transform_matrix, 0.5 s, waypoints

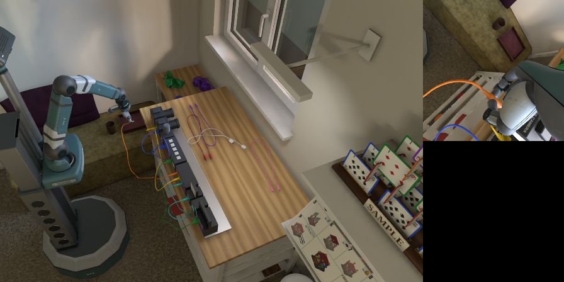R 443 242 889, 29 -48 -83, -9 85 -53, 0, tips 17 37 105, 19 56 108, 7 45 63. Base. Camera 457 -1234 2351, 21 63 -75, 96 -28 4
matrix: -0.954 -0.093 0.285 0.443 -0.227 0.846 -0.483 0.242 -0.197 -0.526 -0.828 0.889; gripper: 0.000; thumb: 0.017 0.037 0.105; index: 0.019 0.056 0.108; middle: 0.007 0.045 0.063
base: 0.000 0.000 0.000

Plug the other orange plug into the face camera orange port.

matrix: -0.942 -0.097 0.322 0.494 -0.247 0.851 -0.464 0.276 -0.229 -0.516 -0.825 0.850; thumb: 0.022 0.057 0.094; index: 0.024 0.034 0.089
